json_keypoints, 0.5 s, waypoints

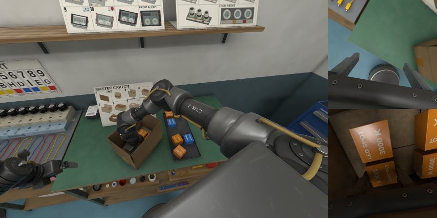R 491 -65 37, -8 -4 -100, 47 -88 0, 59. L 485 269 202, 31 -10 -94, -3 -99 10, 110. Base. Head -29 45. Camera 122 -39 761, 61 -34 -71, -49 -87 0
{"right": {"points": [500.9, -60.0, 157.0, 472.4, -30.2, 37.5, 509.6, -100.2, 37.5]}, "left": {"points": [448.1, 281.6, 315.1, 483.5, 204.5, 208.3, 487.4, 333.8, 195.3]}, "base": [0.0, 0.0, 0.000], "head": [-0.510, 0.790]}

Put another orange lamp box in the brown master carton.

{"right": {"points": [500.2, -59.9, 184.9, 469.1, -24.3, 65.3, 512.3, -105.8, 65.4]}, "left": {"points": [448.0, 281.3, 315.4, 483.1, 204.2, 208.4, 487.2, 333.5, 195.6]}}
